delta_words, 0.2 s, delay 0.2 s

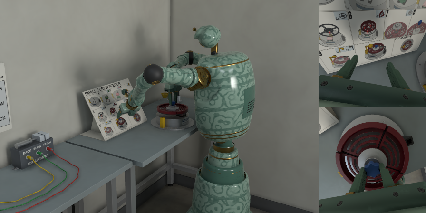R 83 642 2211, 0 100 0, 72 0 70, 33. L -202 660 1997, -38 68 63, 86 1 51, 70. Base. Camera 784, 0 29 96, 100 0 0

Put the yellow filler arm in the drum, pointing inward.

R left 3 away 2 tipnear 1 cw 49 close 32 L away 1 tipaway 0 B500500500
